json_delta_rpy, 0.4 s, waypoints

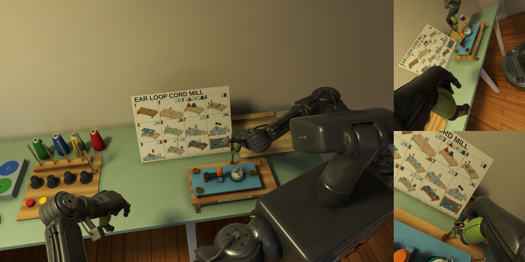R 452 -59 907, 16 12 -98, 92 -38 10, 0, tips 16 37 124, 16 54 126, 6 45 63, -10 42 56, -22 41 51. L 332 432 996, -1 -1 -100, -40 92 0, 25, tips 15 -19 125, 15 -74 125, 7 -44 74, -10 -40 66, -21 -39 60. Base. Camera -144 405 1770, 63 -32 -71, -48 -88 -3

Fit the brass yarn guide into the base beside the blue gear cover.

{"right": {"position": {"x": -0.1, "y": 0.4, "z": -2.7}, "thumb": {"thumb_x": 2.1, "thumb_y": 10.1, "thumb_z": -2.6}, "index": {"index_x": 1.8, "index_y": -10.5, "index_z": -3.0}, "middle": {"middle_x": 0.0, "middle_y": -0.2, "middle_z": 0.1}, "ring": {"ring_x": -0.1, "ring_y": 0.3, "ring_z": -0.2}, "little": {"little_x": 0.4, "little_y": 0.0, "little_z": 0.0}}, "left": {"position": {"x": 0.0, "y": 0.2, "z": -0.1}, "thumb": {"thumb_x": 0.3, "thumb_y": -0.4, "thumb_z": -0.3}, "middle": {"middle_x": 0.0, "middle_y": 0.0, "middle_z": 0.1}, "ring": {"ring_x": -0.1, "ring_y": 0.1, "ring_z": -0.8}, "little": {"little_x": -0.5, "little_y": 0.1, "little_z": -0.4}}, "base": {"forward": 0.0, "left": 0.1, "turn_left": 0.0}}
